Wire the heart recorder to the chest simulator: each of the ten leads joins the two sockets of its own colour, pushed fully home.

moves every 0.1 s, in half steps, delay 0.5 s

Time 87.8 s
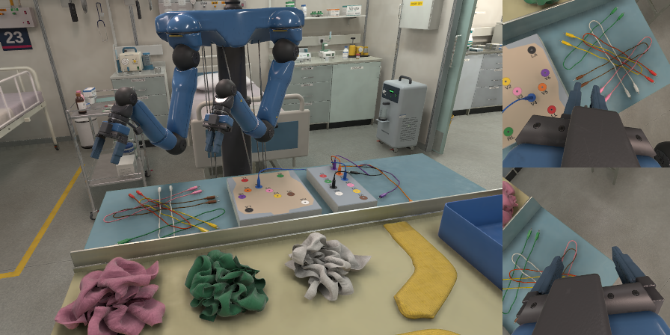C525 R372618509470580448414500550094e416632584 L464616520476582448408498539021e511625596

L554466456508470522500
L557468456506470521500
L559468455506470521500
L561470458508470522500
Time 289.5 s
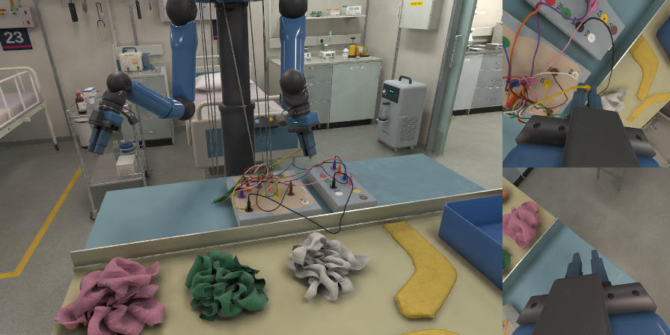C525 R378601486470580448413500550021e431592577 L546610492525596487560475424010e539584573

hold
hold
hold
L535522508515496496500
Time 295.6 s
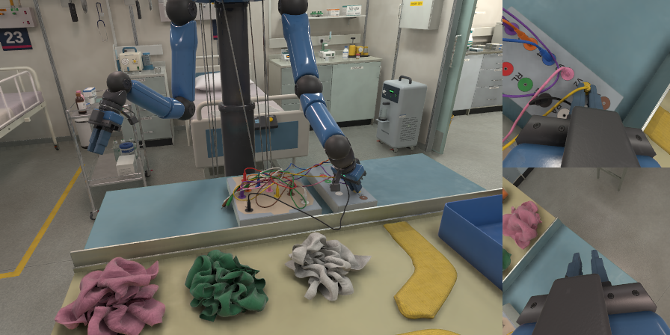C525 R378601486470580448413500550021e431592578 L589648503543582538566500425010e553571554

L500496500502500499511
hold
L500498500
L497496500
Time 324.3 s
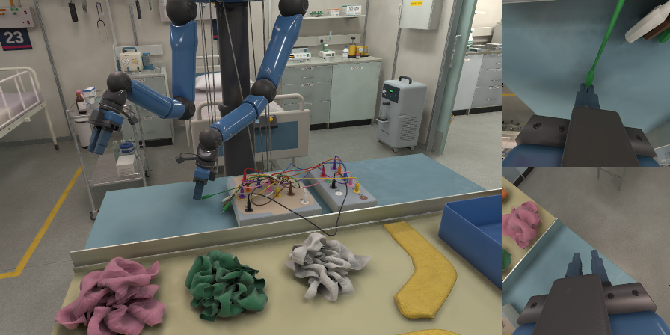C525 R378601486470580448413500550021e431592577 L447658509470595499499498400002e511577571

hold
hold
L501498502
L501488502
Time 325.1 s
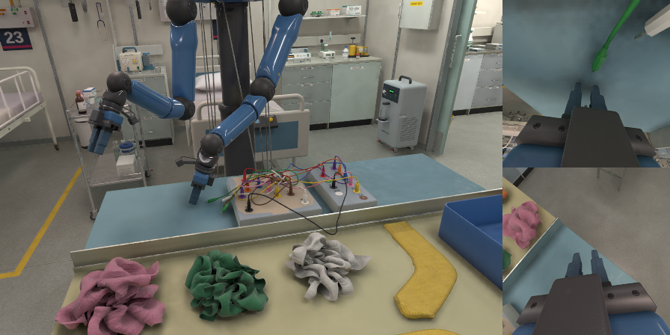C525 R378601486470580448413500550021e431592578 L444660510463593501498500400020e510575568

L534472501501500520500
L537476501502500522500
L537484501502502522500
L537496501501500520500
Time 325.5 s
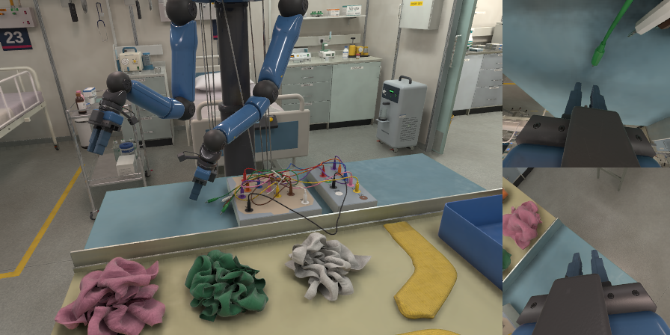C525 R378601486470580448413500550021e431592577 L446655510458591501498500400021e514578571

L531506500500500518500
L517506502500500513500
hold
hold
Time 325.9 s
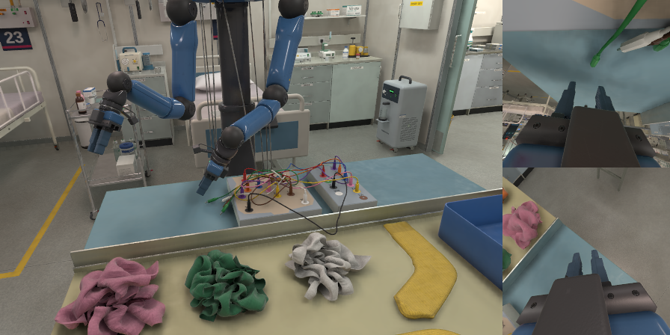C525 R378601486470580448413500550021e431592577 L453649510445583501498500400040e523583577

hold
hold
L510494497
L522488495
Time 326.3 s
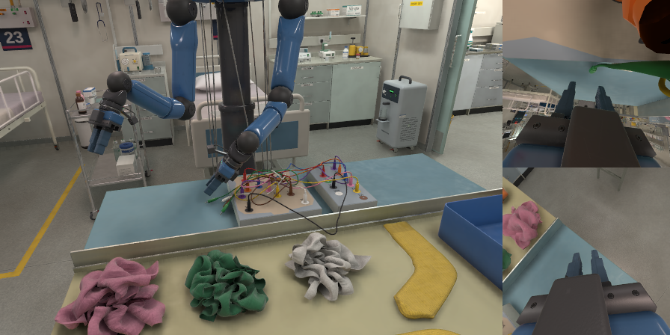C525 R378601486470580448413500550021e431592577 L459649510435576501498500400040e529586580

L527490496500498500500
L529498497
L527506496500498500500
L522512495
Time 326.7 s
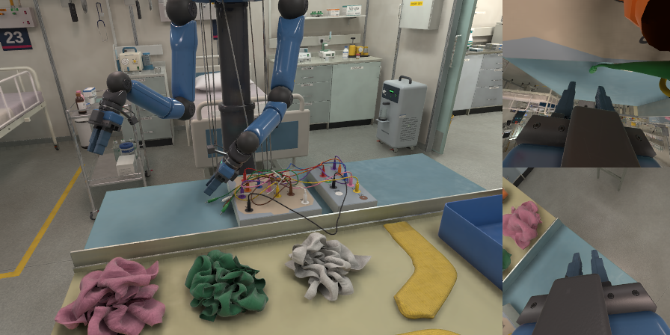C525 R378601486470580448413500550021e431592577 L459649510436576502498500400040e529586580

L513510497
hold
hold
hold
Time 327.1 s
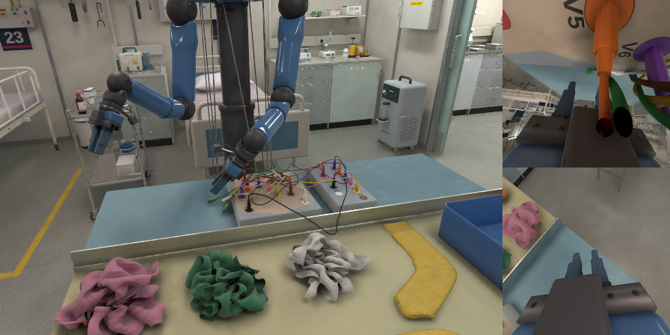C525 R378601486470580448413500550021e431592577 L465648509435576501499500400040e531587581

hold
L500494500500500490500
L499490498499502483500
L496488498500502482500
L496490501500502482500
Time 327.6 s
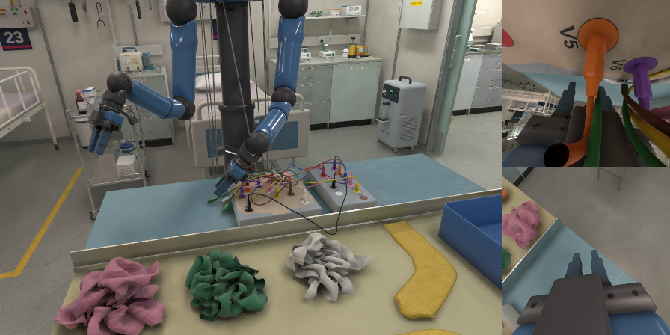C525 R378601486470580448413500550021e431592577 L467650509435576501499500400040e532587581

L496492501500502482500
L494496499499502483500
L496498498500502490500
hold
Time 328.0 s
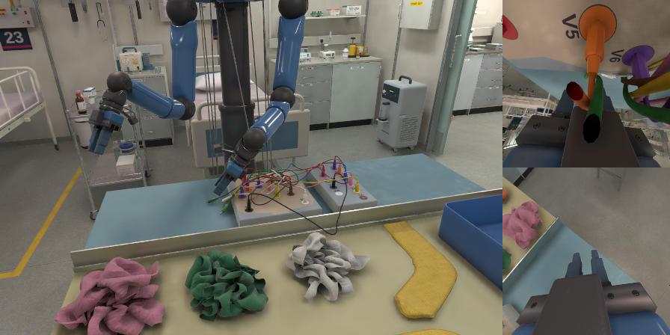C525 R378601486470580448413500550021e431592577 L467649508441580501498500400040e531587581

L501500502
hold
L500500500499500498484
L496504501499500493500
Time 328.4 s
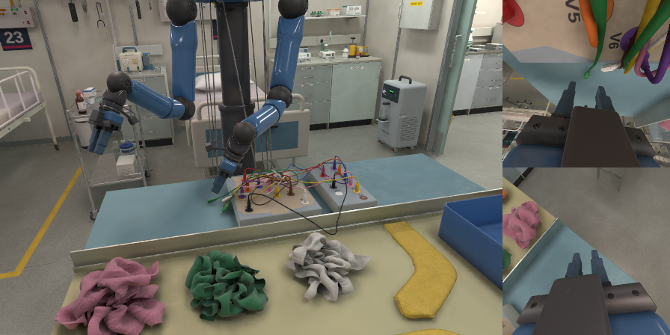C525 R378601486470580448413500550021e431592577 L466647508453588501497500400040e528585579

L491506502500500490500
L486510501500500487500
L482516500500500487500
L483520501500500487500
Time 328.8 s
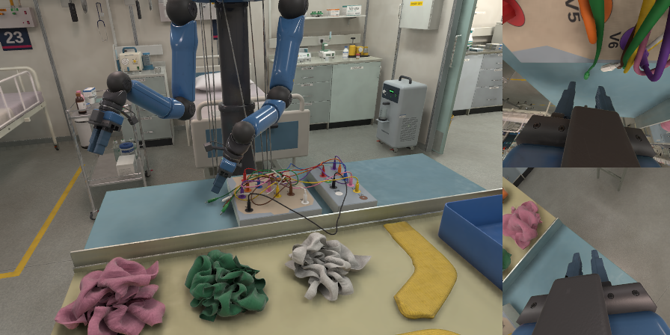C525 R378601486470580448413500550021e431592577 L466647508453589502496500400040e527585579

L487524503499500486500
L493526501499500486500
L497526500498500488500
L500520500499500493500
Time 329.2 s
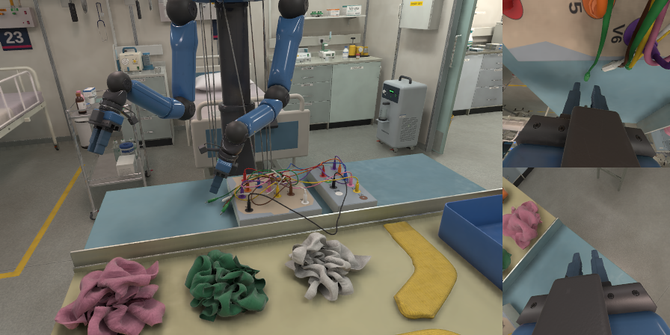C525 R378601486470580448413500550021e431592577 L463649508461592502496500400024e525584578

L501514502
L500506500
L500502500
hold
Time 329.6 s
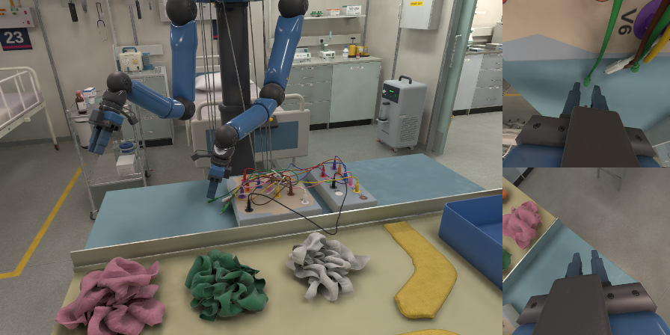C525 R378601486470580448413500550021e431592577 L461654509470595501496500400024e520581574

L500500500500500500476
hold
hold
hold
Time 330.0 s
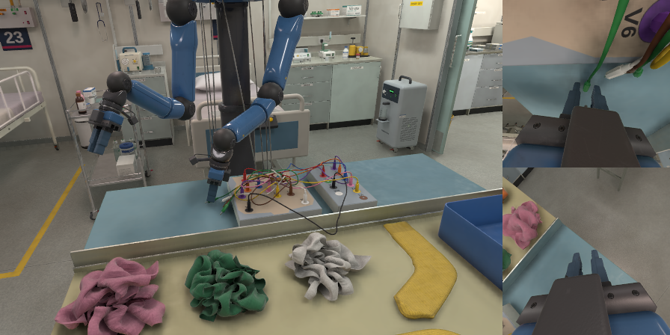C525 R378601486470580448413500550021e431592577 L461658509473596501496500400024e518580573

hold
hold
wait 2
L503482500499502498500
L507462502496504495500
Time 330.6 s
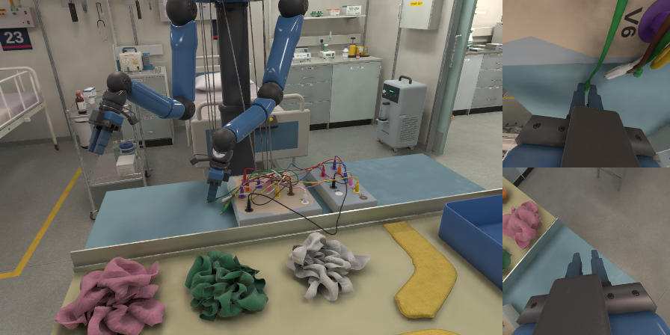C525 R378601486470580448413500550021e431592577 L461658509473596501496500400010e518580573

L514446507491504489500
L524434511490506485500
L540422517490508482500
L553416521489508480500
L566420524489506480500
L576426526491506479500
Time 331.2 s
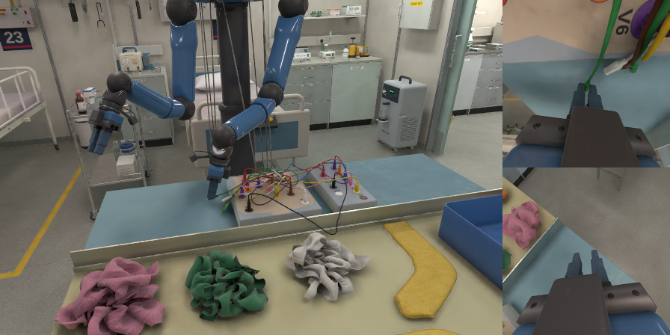C525 R378601486470580448413500550021e431592577 L462654508474597500495499400010e519581575

L582432528492506478500
L588438526491506479500
L593446522488506482500
L597452521483506483500
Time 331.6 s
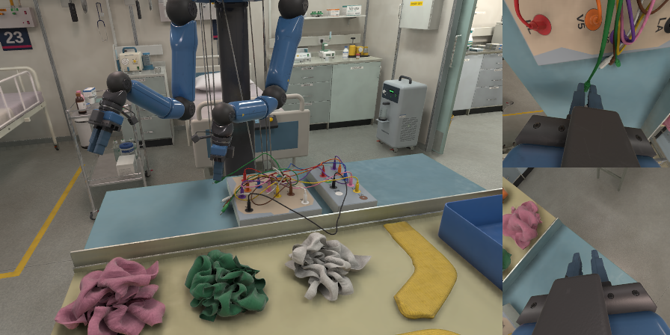C525 R378601486470580448413500550021e431592577 L470637512487599492489491401010e523585582

L602460517482506481500
L606468516481506480500
L609476514485506476500
L613482511491504474500
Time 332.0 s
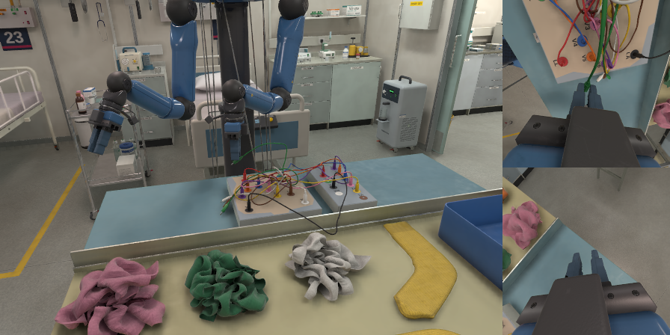C525 R378601486470580448413500550021e431592577 L487621518501599485483485403010e529589590

L614492510501500473500
L613502509508498472500
L612510504511496473500
L612520501511496473500
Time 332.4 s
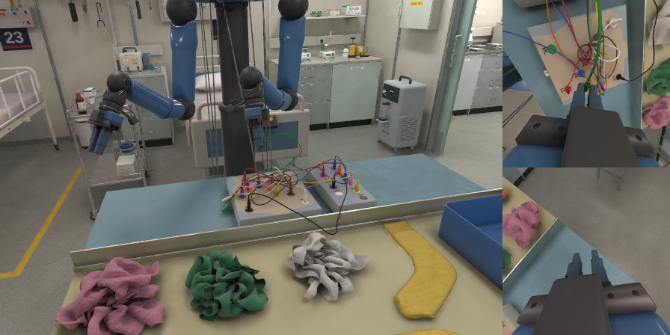C525 R378601486470580448413500550021e431592577 L510612522512595471476475406010e537592601

L607534498507498474500
L600550496501500476500
L583568494498500476500
L565580494500500474500
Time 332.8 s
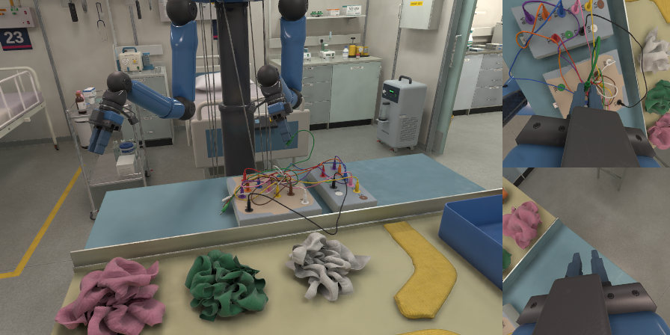C525 R378601486470580448413500550021e431592577 L531610524528591469470478407010e542593609

L542582494501500476500
L523574497502500477500
L510560500502500480500
L504542499502500483500
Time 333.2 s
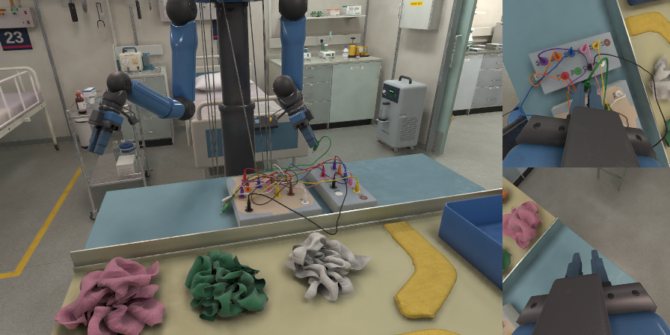C525 R378601486470580448413500550021e431592577 L557617524547585476469490406010e543593613

L502522499501500489500
hold
L500500503
hold
